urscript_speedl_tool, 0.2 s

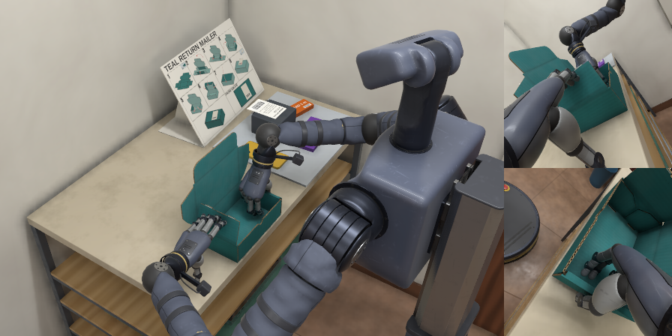R 34 1137 1211, 14 96 24, -52 27 -81, 29, tips 15 24 124, 23 67 125, 7 70 125, -10 40 66, -22 39 59. L -102 1096 989, 26 82 51, -38 57 -73, 96, tips 15 36 106, 21 -129 107, 4 -130 109, -12 -130 105, -30 -124 85. Base. Camera 1980, 0 64 77, 100 0 0

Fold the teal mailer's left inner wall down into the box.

speedl(in_tool([0.002, 0.001, 0.002, 0.02, 0.01, -0.01]), a=5) # right
rq_move(151) # right
set_thumb([0.000, 0.000, 0.000]) # right
set_index([0.000, 0.006, 0.001]) # right
set_middle([0.000, 0.000, 0.000]) # right
set_ring([0.000, 0.000, 0.000]) # right
set_little([0.000, 0.000, 0.000]) # right
speedl(in_tool([-0.006, -0.038, 0.026, 0.00, 0.08, 0.11]), a=5) # left
rq_move(0) # left
set_thumb([0.000, 0.000, 0.000]) # left
set_index([0.000, 0.000, 0.000]) # left
set_middle([0.000, 0.000, 0.000]) # left
set_ring([0.000, 0.000, 0.000]) # left
set_little([0.000, 0.000, 0.000]) # left
set_base([0.000, 0.000, 0.00])
